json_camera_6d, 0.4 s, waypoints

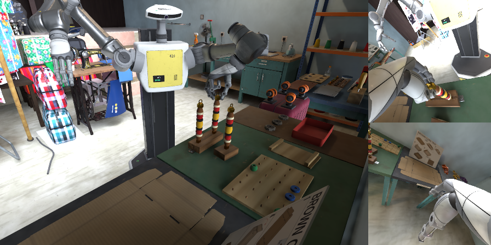R -448 -173 847, -1 89 45, 35 42 -84, 104, tips 9 -10 133, 25 112 135, 7 113 135, -11 113 131. L 140 -110 899, -2 90 43, 94 17 -31, 17, tips 16 -33 134, 26 -66 135, 7 -67 135, -11 -47 60. Base. Camera 1305, 1 -90 -44
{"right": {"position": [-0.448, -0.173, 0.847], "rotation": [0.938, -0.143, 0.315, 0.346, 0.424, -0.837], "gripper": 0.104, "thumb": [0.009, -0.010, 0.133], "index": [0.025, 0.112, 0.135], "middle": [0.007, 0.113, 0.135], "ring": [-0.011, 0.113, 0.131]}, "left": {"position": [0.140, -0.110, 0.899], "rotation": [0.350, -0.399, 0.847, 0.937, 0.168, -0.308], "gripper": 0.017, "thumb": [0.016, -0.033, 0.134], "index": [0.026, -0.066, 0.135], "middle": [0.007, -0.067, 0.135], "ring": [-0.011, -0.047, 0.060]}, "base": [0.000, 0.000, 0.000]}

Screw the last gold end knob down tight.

{"right": {"position": [-0.449, -0.174, 0.847], "rotation": [0.938, -0.145, 0.315, 0.347, 0.425, -0.836], "gripper": 0.104, "thumb": [0.009, -0.010, 0.133], "index": [0.025, 0.112, 0.135], "middle": [0.007, 0.113, 0.135], "ring": [-0.011, 0.113, 0.131]}, "left": {"position": [0.139, -0.110, 0.900], "rotation": [0.684, -0.315, 0.658, 0.729, 0.315, -0.607], "gripper": 0.002, "thumb": [0.016, -0.044, 0.131], "index": [0.024, -0.060, 0.133], "middle": [0.007, -0.062, 0.133], "ring": [-0.011, -0.047, 0.060]}, "base": [0.000, 0.000, 0.000]}
